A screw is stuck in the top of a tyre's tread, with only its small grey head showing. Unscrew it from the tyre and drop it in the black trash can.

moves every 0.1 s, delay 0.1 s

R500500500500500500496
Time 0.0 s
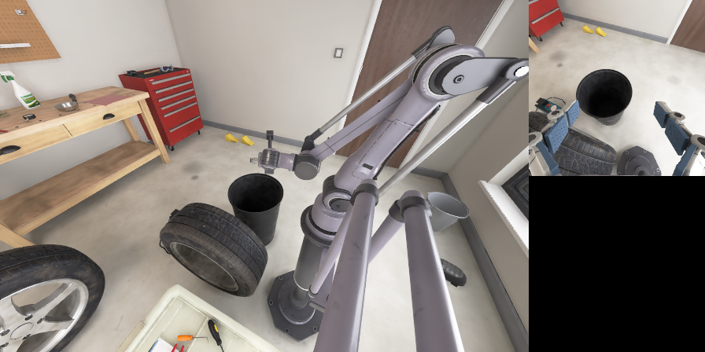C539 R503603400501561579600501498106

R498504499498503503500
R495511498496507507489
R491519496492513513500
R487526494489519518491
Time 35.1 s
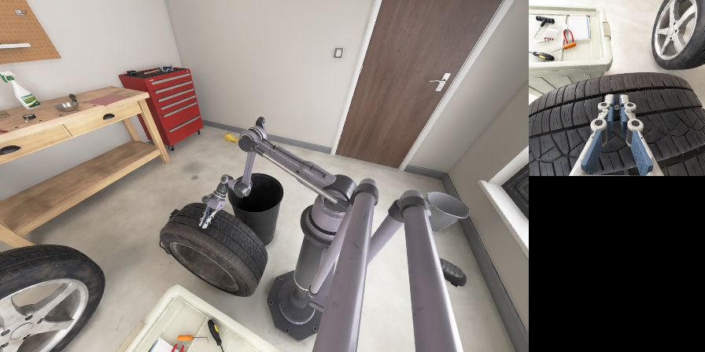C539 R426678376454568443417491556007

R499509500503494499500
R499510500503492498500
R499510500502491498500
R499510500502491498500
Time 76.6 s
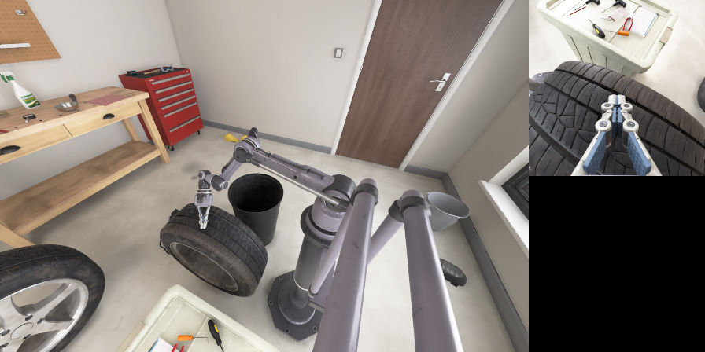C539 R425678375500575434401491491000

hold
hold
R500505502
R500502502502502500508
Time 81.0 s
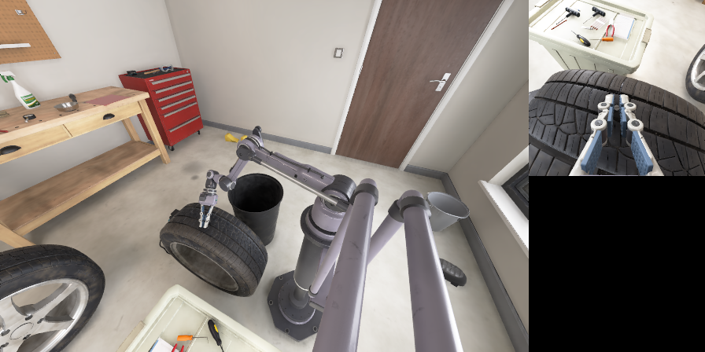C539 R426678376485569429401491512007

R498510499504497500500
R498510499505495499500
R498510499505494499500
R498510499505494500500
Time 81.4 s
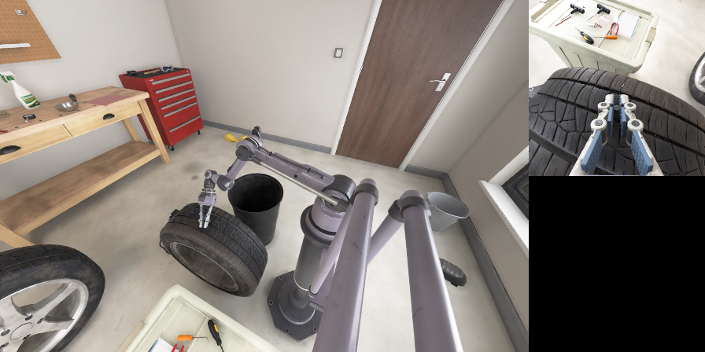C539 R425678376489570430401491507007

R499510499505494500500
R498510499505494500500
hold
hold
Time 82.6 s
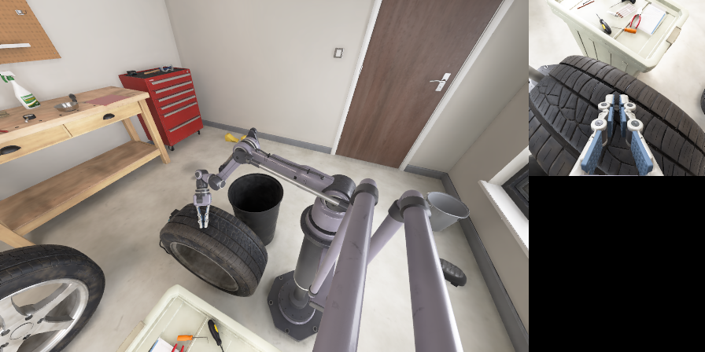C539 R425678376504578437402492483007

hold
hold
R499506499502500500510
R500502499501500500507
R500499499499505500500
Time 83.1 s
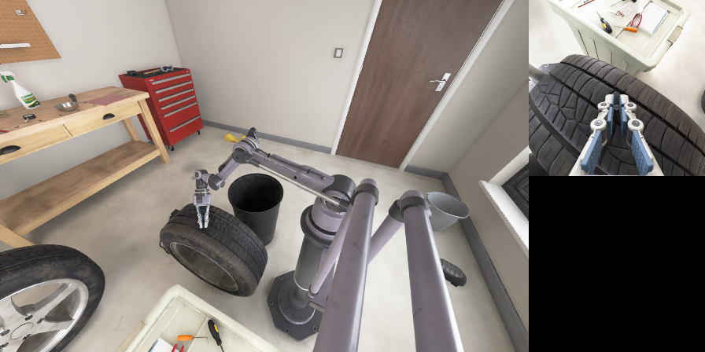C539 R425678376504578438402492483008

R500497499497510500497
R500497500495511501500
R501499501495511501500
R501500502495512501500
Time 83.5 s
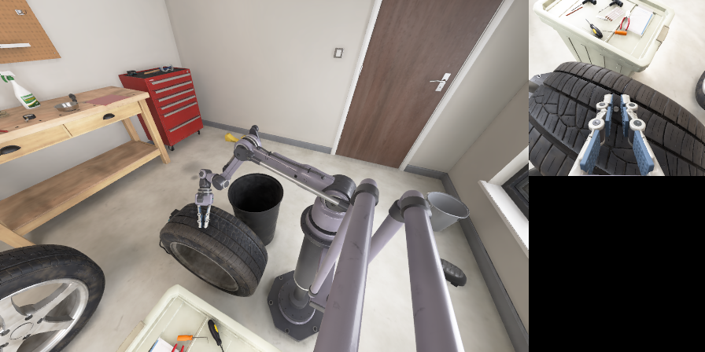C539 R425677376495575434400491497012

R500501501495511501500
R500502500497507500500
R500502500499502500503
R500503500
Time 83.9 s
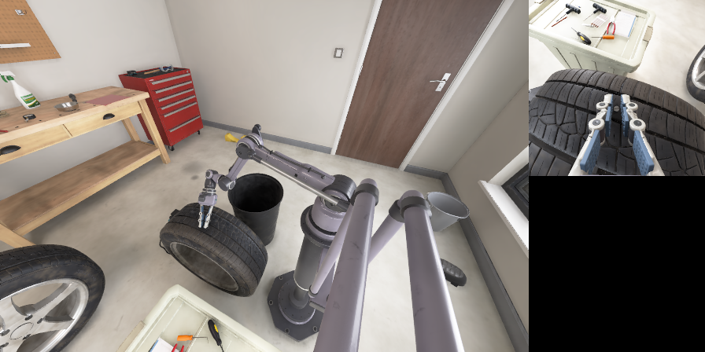C539 R426678376486571431401491511012

R499503501
R500504500
R499505500
R499507500
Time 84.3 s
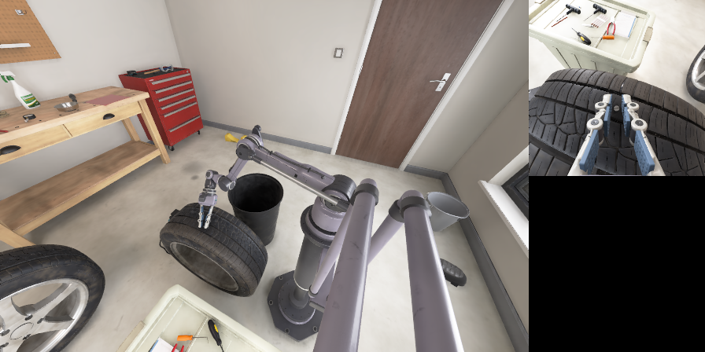C539 R425678376486570430401490510015

R499509500
hold
R499510499501501500493
R499510499502501499492
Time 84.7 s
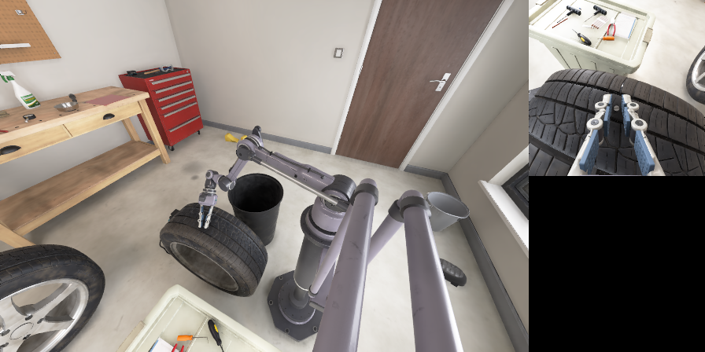C539 R425678376486569429401490510015

R499510499502500499493
R500510499502500500490
hold
hold
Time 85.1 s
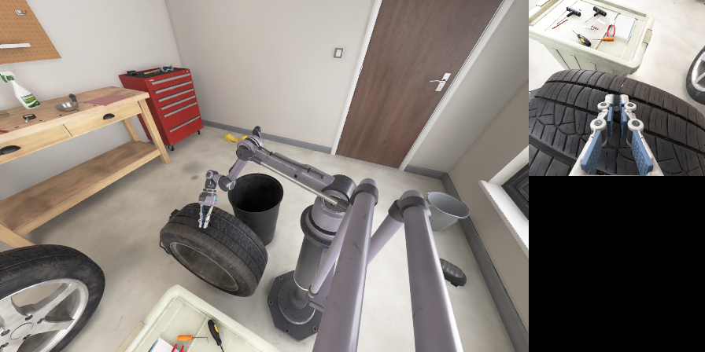C539 R425678376486569429401490510005

hold
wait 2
R500505502
R500501502503500499510
R500498503503499499508
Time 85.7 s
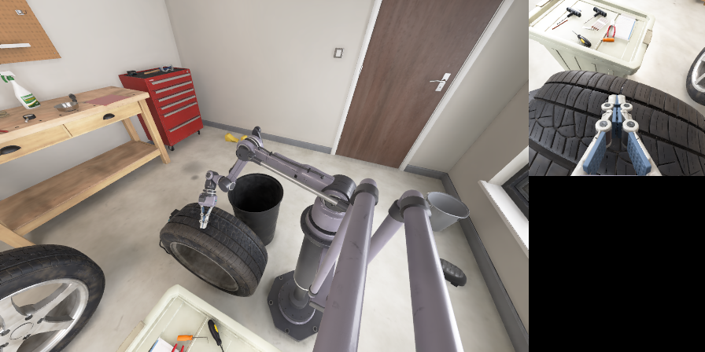C539 R425678375486569429401490510000

R501496504503497500500
hold
R500500500
R499501500
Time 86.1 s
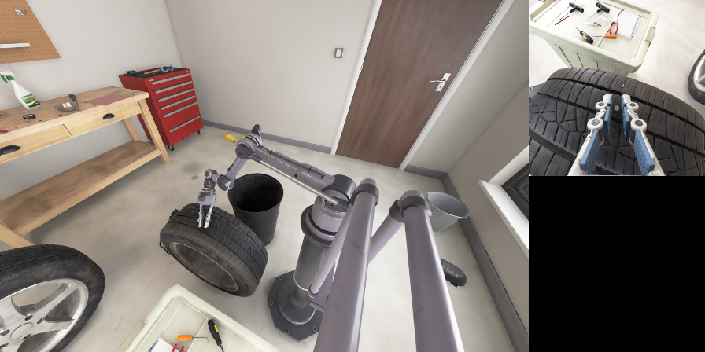C539 R426677376488571431401490507014

R499502500
R500502500
R500503500
R500504500
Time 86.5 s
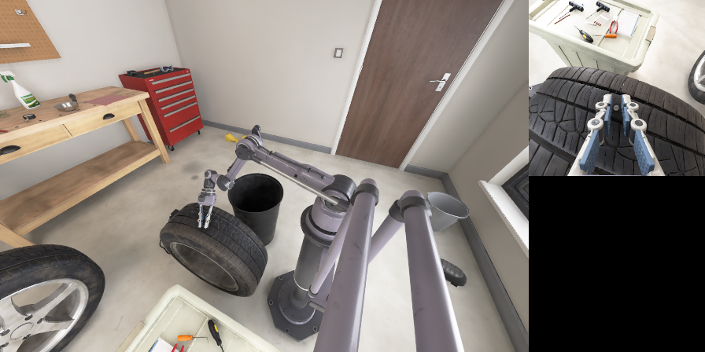C539 R425678376488572431401490507014

R500506500
R499507500
R499509500
R499509499
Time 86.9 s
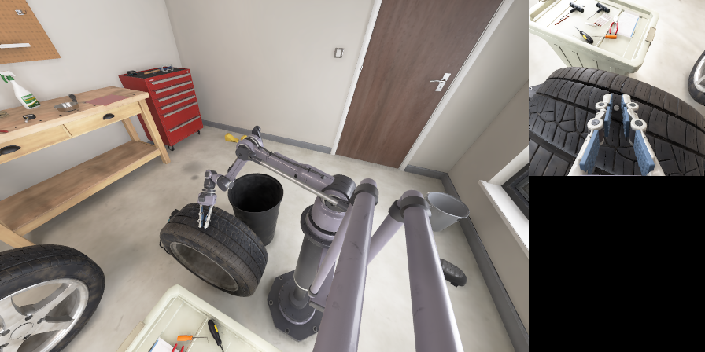C539 R425678376488571430401490507014

R499510499
hold
hold
R500506500
R500503500
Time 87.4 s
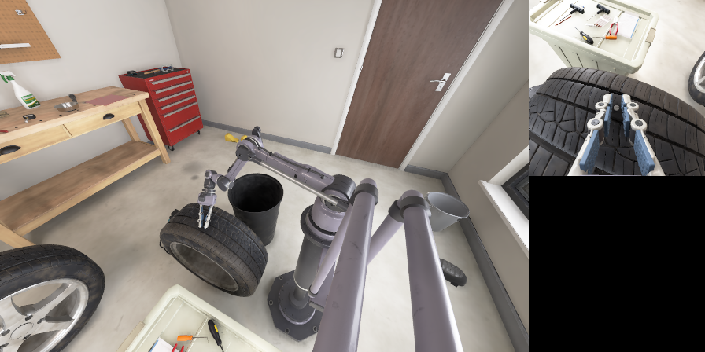C539 R425678376488570430401490507014

R500500500
R500499500
hold
R500500500
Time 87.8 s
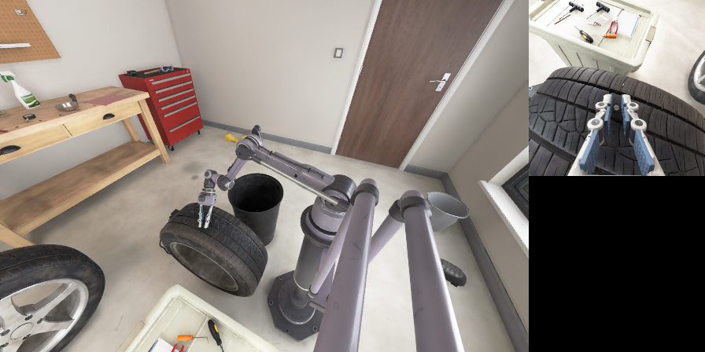C539 R426678376488571431401490507014

R500501500
R500502500
R500504500
R500506500
R499507500
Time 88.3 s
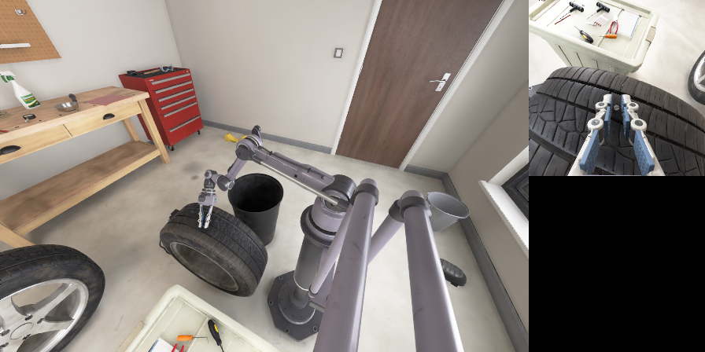C539 R425678376488571431401490507014

R499509500501500499500
hold
R499510499502500500493
R499510499502500500493
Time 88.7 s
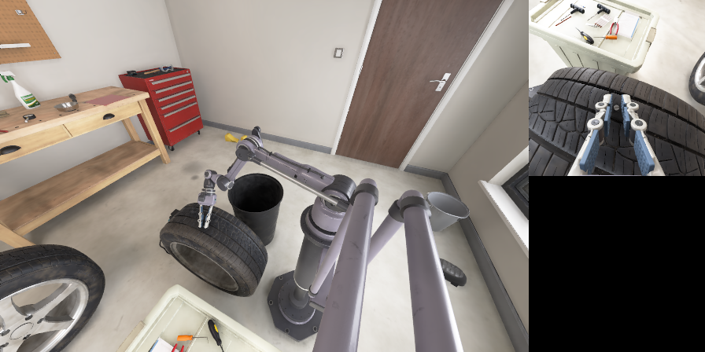C539 R425678376489570430401491507014

R499510499502501500493
R499510499502501500494
R499510499502500500494
R500510499502500500495
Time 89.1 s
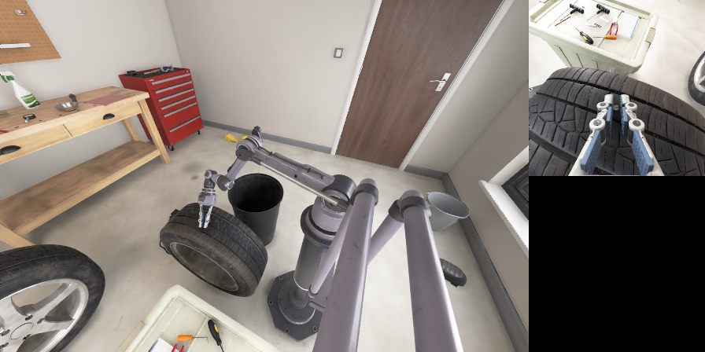C539 R425678376488570430401490507010

R500510499502500499495
hold
hold
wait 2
R499510500505495500500
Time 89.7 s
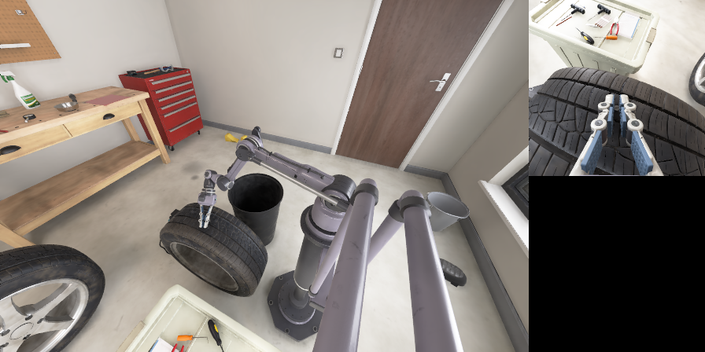C539 R425678376489570430401491507007

R499510500507489499500
R498510500508487499500
R499510500508487500500
R499510500508487500500
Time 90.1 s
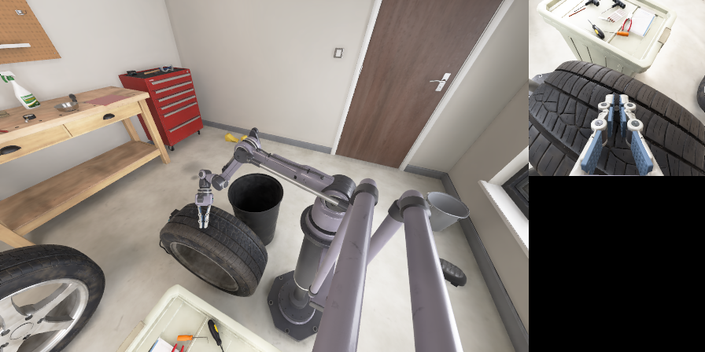C539 R425678376500575434401491490007

R499510501508489500500
R498509504507494501500
hold
hold
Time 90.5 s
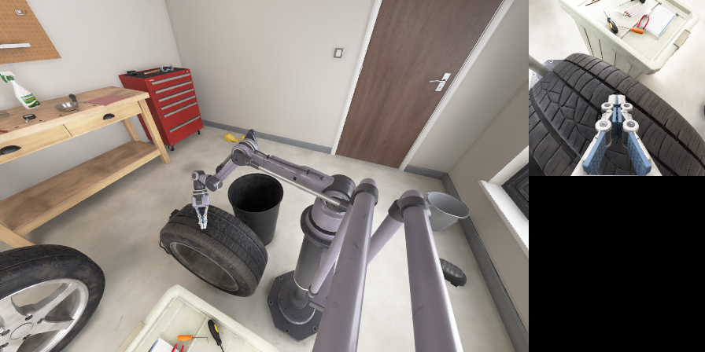C539 R425678375509579439403492475000

R499505503503501501508
R500501503
R500498504500505500500
R500496505497510500500
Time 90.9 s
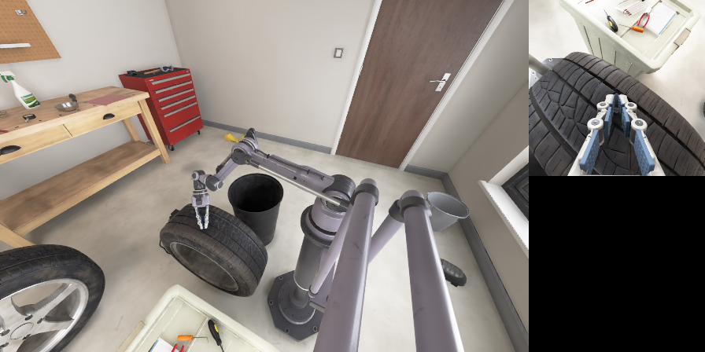C539 R426678375508580440403492476013

R500497503496512500500
R500499503496512500500
R500500501496509500500
R500501500497506500500
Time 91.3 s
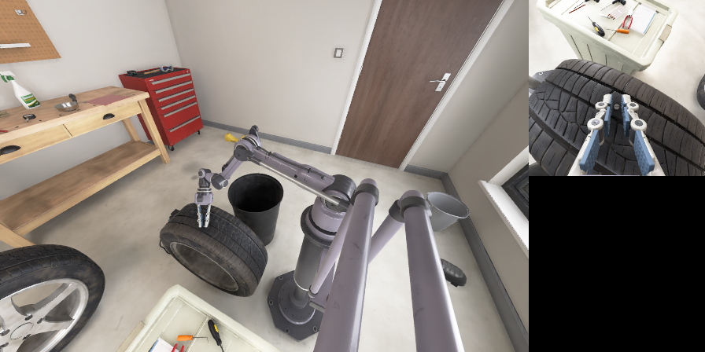C539 R426677377497576435401491494014

hold
hold
hold
R500500500498505501500
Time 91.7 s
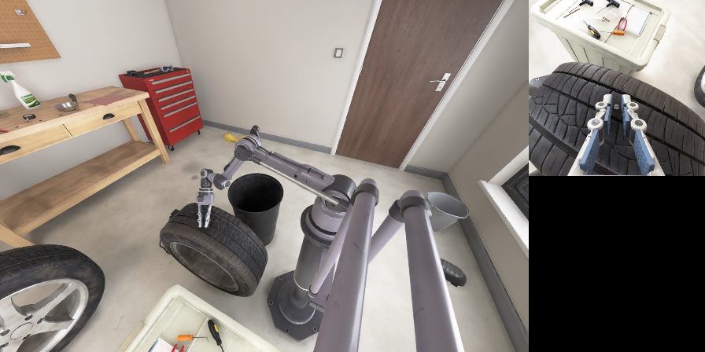C539 R425677377495574433400491498014

R500500500496510501500
R501500501496510501500
R501500501496508500500
R500501500497505500500
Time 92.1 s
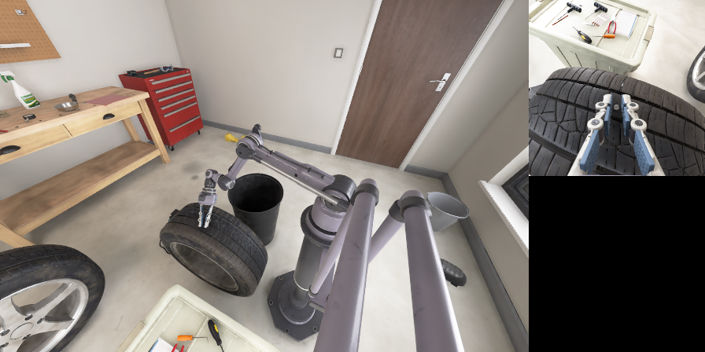C539 R426677377486571431401490511014

R500502499
R500503500
R499503500
R499503500
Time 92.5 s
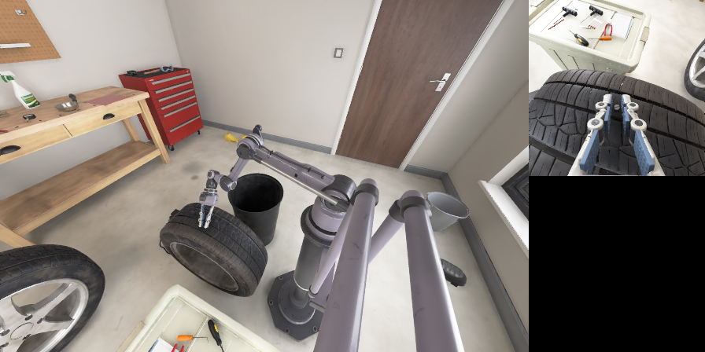C539 R426678377483569430401491514014

R499505500
R499507499
R499509499
hold
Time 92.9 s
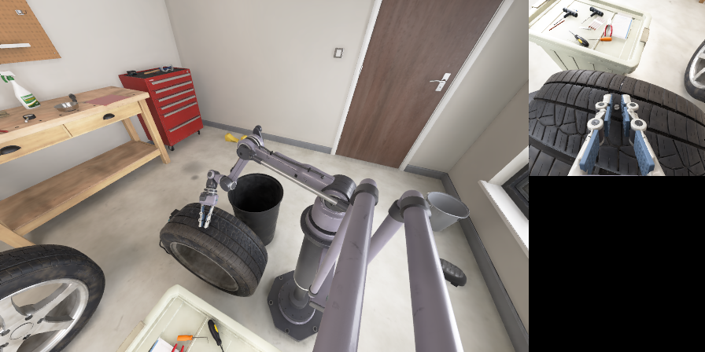C539 R426678377484569429401491514014

R499510498
hold
hold
R498510498502500500493
R498510499502500500493
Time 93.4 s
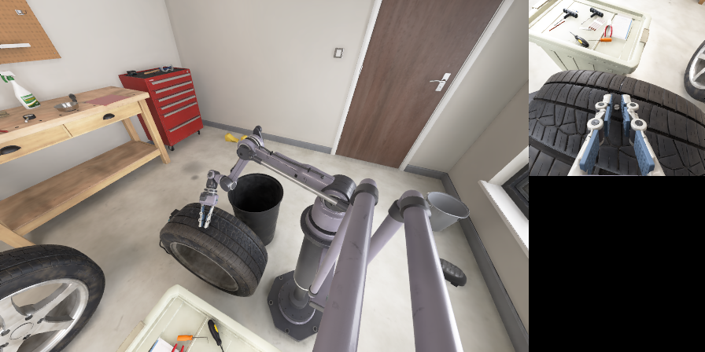C539 R426678377483568429401490514014

R498510499502501500493
R499510499502501499495
hold
hold
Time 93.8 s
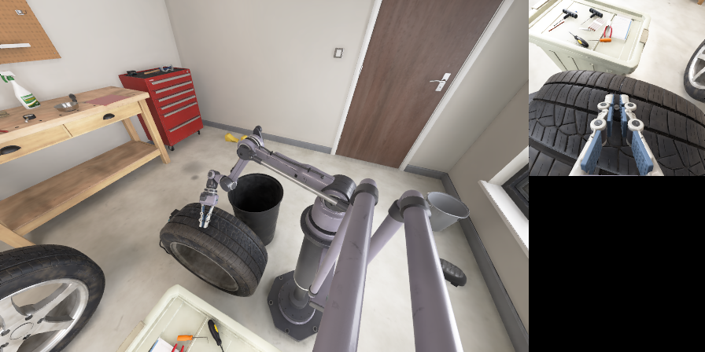C539 R426678377483568429401490514008

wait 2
R499510499504498499500
R499510499504495499500
R499510499504494499500
R499510499505495500500
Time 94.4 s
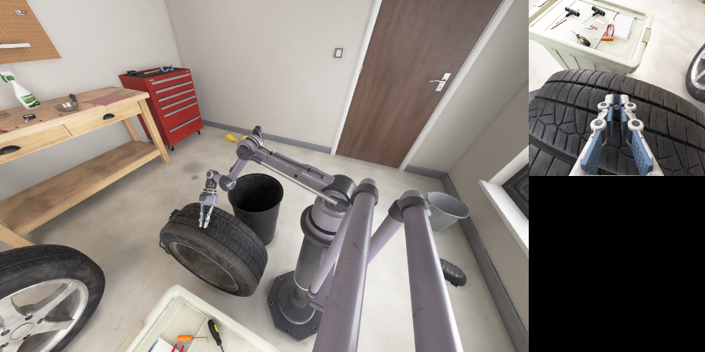C539 R425678377485569429401491512008

R499510499504497500500
hold
hold
R499510499504498499500
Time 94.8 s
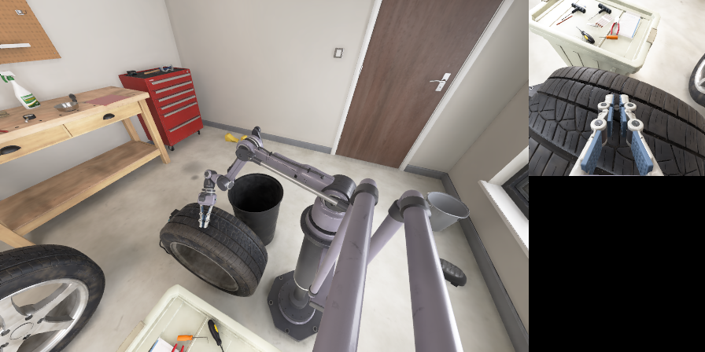C539 R425678376489570430401490506008

R498510499504496499500
R498510499504496499500
R499510499504496500500
R499510499504497500500
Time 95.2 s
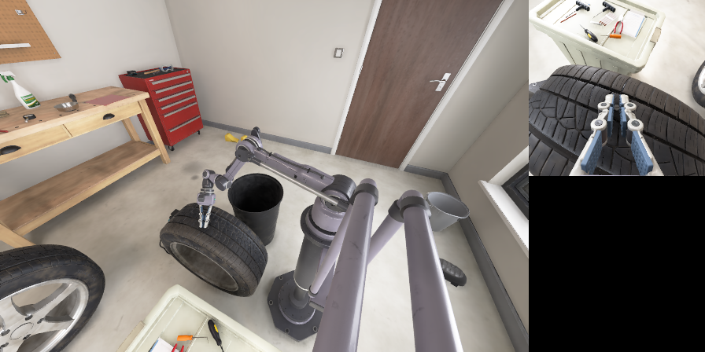C539 R425678376493572431400491501007

hold
hold
R499510499503498500500
R499510499504496500500
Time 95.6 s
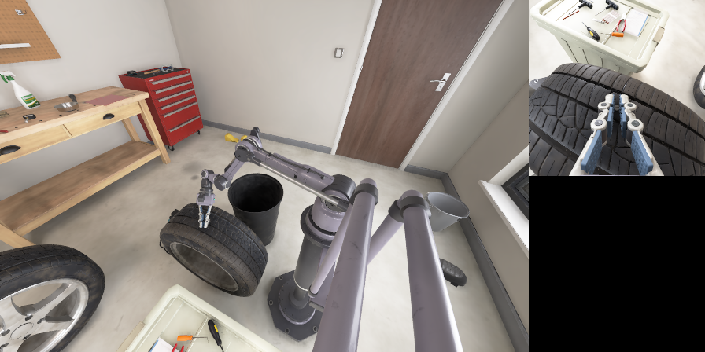C539 R425678376494573432400491499007

R499510499505495499500
R498510499504495499500
R499510499503497500500
hold
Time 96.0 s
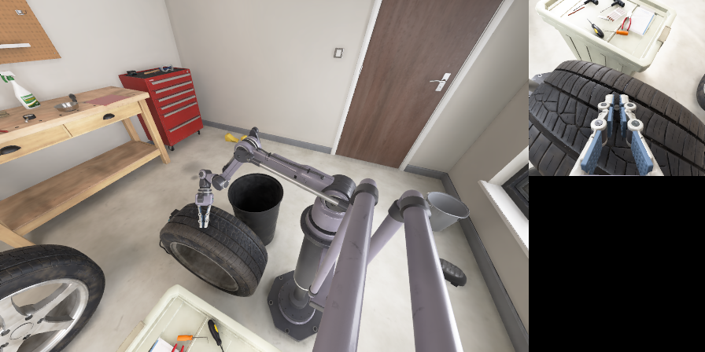C539 R425678376498575434401491493007

hold
R499510499503498500500
R499510499504496500500
R499510499504495500500
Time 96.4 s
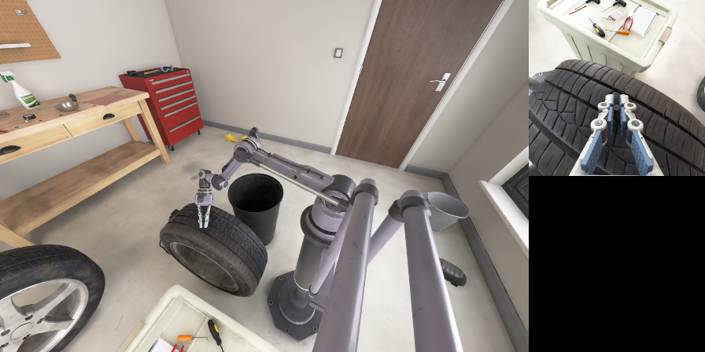C539 R425678376499575434401491491007

R499510499504495500500
hold
hold
R499510499504496500500
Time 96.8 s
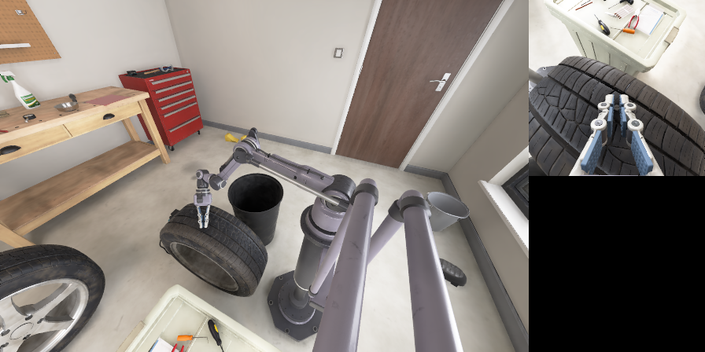C539 R425678376503577436401491486007

R499510498505493500500
R499510498505493500500
R499510498504494501500
R499510498503496501500
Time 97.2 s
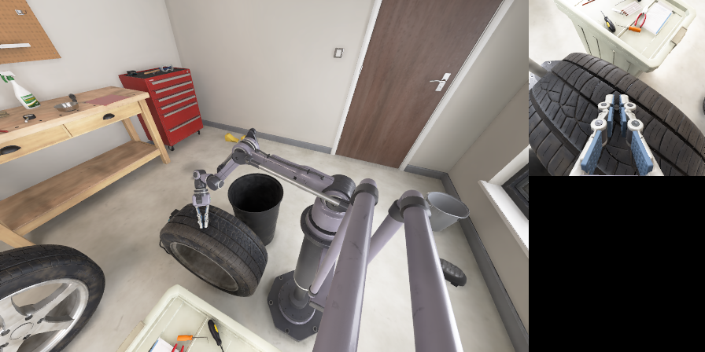C539 R425678376508579439403492478007

hold
hold
R499510499502498500500
R499510499503496500500
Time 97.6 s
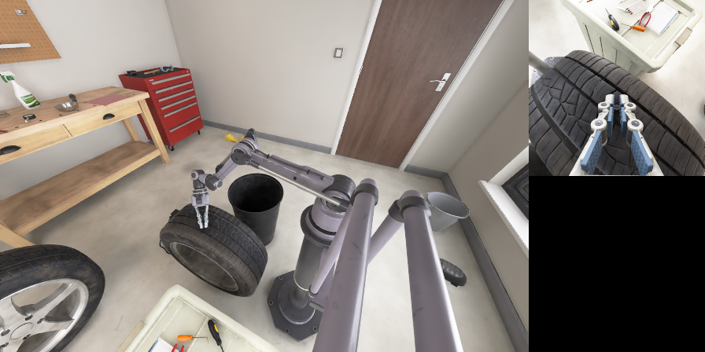C539 R425678376509580440404492475007

R499510499503495501500
R499510499503496501500
R499510499503497501500
hold
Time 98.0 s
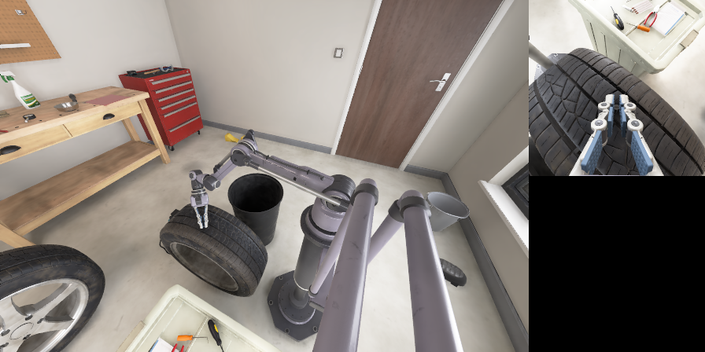C539 R425678376513581443405493469007

hold
R499510499502498501500
R499510499503497501500
R499510499503496501500
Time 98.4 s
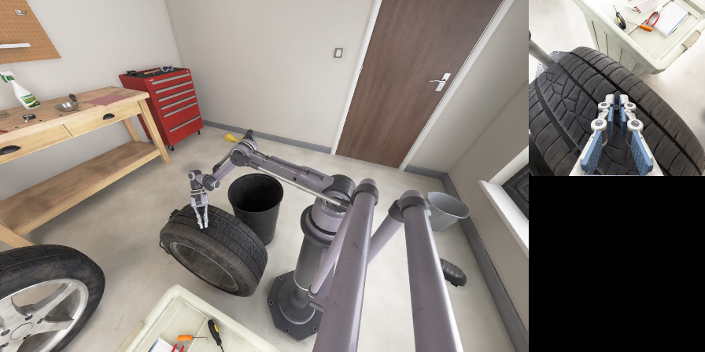C539 R425678376514581444406493466007

R499510499503496501500
R499510499503497501500
hold
hold
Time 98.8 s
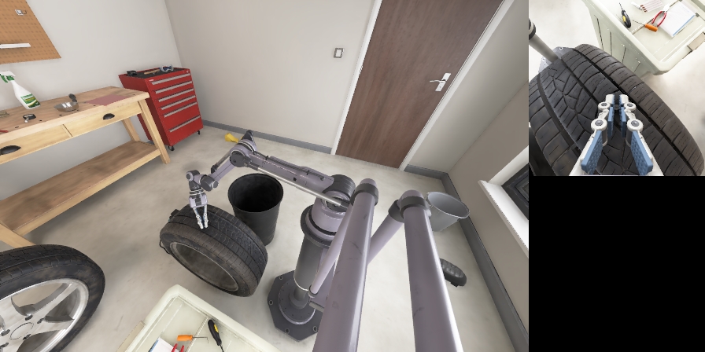C539 R425678376517583446408493462007

R500506500501500501507
R500502500501501501500
R500499500499507500500
R500497501496513500500
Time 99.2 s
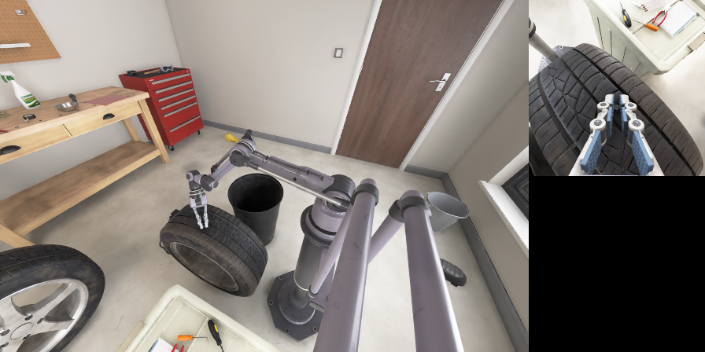C539 R425678376516583447408493461013

R500497502494515500500
R501499502493516499500
R500500501493516500500
R500501500494515500500
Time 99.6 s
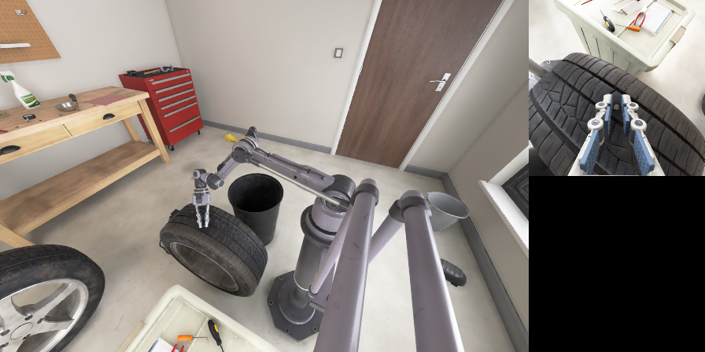C539 R425677376506579439402492480014

R500502500497509500500
R500502500
R500502500
R500503500
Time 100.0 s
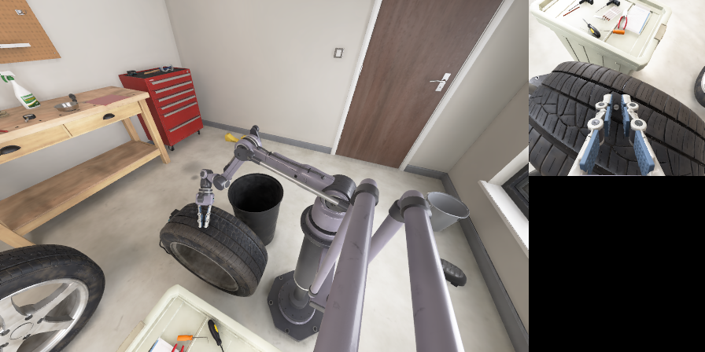C539 R425678376495575434400491498014

R500504500
R500506500500500500500
R500507499
R499509499
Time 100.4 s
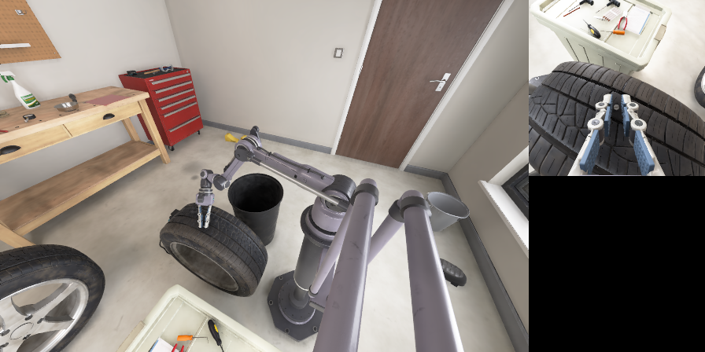C539 R425678376495574433400491498014

hold
R499510498
hold
hold
R499510498502500500493
